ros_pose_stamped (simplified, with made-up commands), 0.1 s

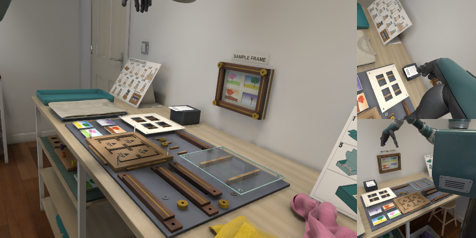R 481 -204 1304, 0 0 -100, 100 0 0, 96, tips 15 -12 123, 21 106 124, 4 106 125, -13 107 122, -28 104 102. Base. Camera -431 -676 1188, 93 26 -27, 30 -95 10
pose: {position: {x: 0.4814, y: -0.2036, z: 1.3044}, orientation: {x: -0.707, y: -0.707, z: 0.001, w: 0.001}}
gripper: {position: 0.0960}
thumb: {thumb_x: 0.0149, thumb_y: -0.0120, thumb_z: 0.1231}
index: {index_x: 0.0211, index_y: 0.1056, index_z: 0.1242}
middle: {middle_x: 0.0039, middle_y: 0.1063, middle_z: 0.1253}
ring: {ring_x: -0.0126, ring_y: 0.1067, ring_z: 0.1216}
little: {little_x: -0.0282, little_y: 0.1043, little_z: 0.1022}
base: {forward: 0.0000, left: 0.0000, turn_left: 0.000}

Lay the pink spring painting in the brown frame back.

pose: {position: {x: 0.4810, y: -0.2049, z: 1.3045}, orientation: {x: -0.708, y: -0.707, z: 0.000, w: 0.001}}
base: {forward: -0.0091, left: -0.0208, turn_left: 0.111}
